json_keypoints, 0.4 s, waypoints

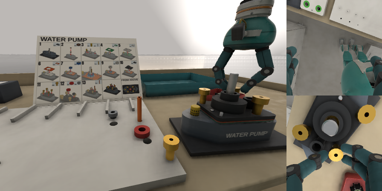R 343 -397 113, -1 0 -100, 97 24 -1, 22, tips 0 -19 145, 12 19 146, -12 20 147. L 344 275 398, 0 0 -100, 0 -100 0, 126, tips 0 75 145, 12 -74 147, -12 -74 147. Base. Head -29 18. Camera 190 -45 187, 83 -45 -31, -48 -88 0
{"right": {"points": [343.7, -396.5, 233.4, 322.2, -402.0, 113.7, 362.9, -391.9, 113.2], "thumb": [0.0, -19.3, 144.9], "index": [11.5, 19.5, 146.1], "middle": [-11.5, 20.2, 146.5]}, "left": {"points": [344.0, 275.5, 517.6, 344.0, 202.3, 397.6, 343.8, 348.4, 397.5], "thumb": [0.0, 75.1, 145.4], "index": [11.5, -74.1, 146.5], "middle": [-11.5, -74.1, 146.5]}, "base": [0.0, 0.0, 0.000], "head": [-0.499, 0.319]}

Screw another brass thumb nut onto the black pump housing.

{"right": {"points": [344.3, -398.1, 233.5, 331.6, -416.5, 113.6, 354.5, -380.6, 113.3], "thumb": [0.0, -20.3, 144.9], "index": [11.5, 18.0, 145.8], "middle": [-11.5, 19.4, 146.4]}, "left": {"points": [343.8, 275.5, 517.7, 343.9, 202.4, 397.8, 343.6, 348.5, 397.7]}, "base": [0.1, 0.0, 0.000], "head": [-0.496, 0.317]}
